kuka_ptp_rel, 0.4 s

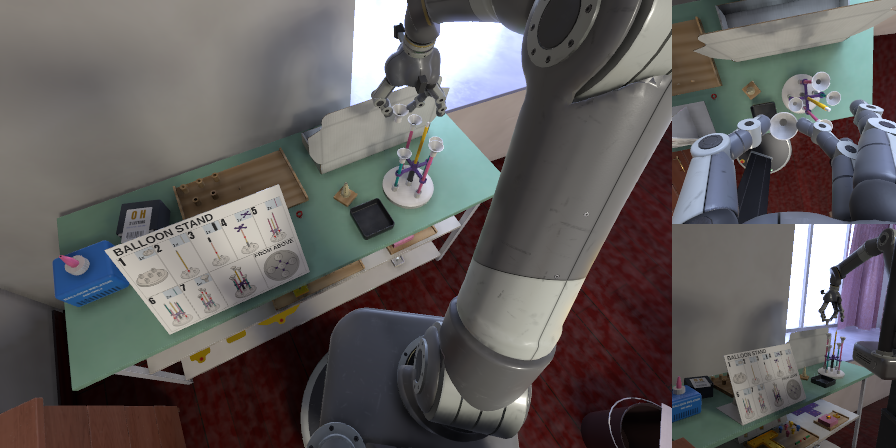R joints 5 25 17 95 -26 60 70, 659 87 379, 18 2 -98, 34 -94 4, 34, tips 0 -31 176, 30 95 176, 0 27 177, -30 94 176. Torso joints 866. Camera 5 165 938, 48 6 -87, 12 -99 0

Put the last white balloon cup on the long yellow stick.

PTP_REL {A1 6.19, A2 3.80, A3 -0.36, A4 -4.25, A5 -0.52, A6 0.75, A7 -4.13}
GRIP(19.3)
